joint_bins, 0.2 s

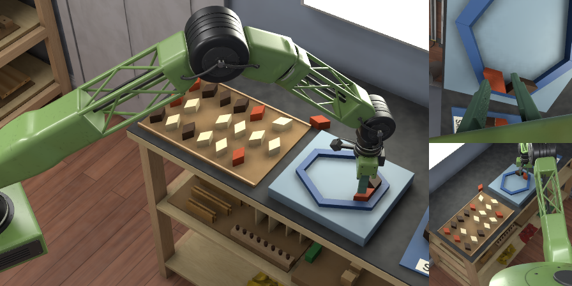R joints 19 58 75 1 48 14, 984 -316 81, -1 1 -100, 55 84 1, 37. Torso joints 708. Base. Camera 121 -1264 1485, 30 64 -70, 89 -46 -4

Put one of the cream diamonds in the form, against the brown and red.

120 124 138 128 123 117 111 128 128 128 128
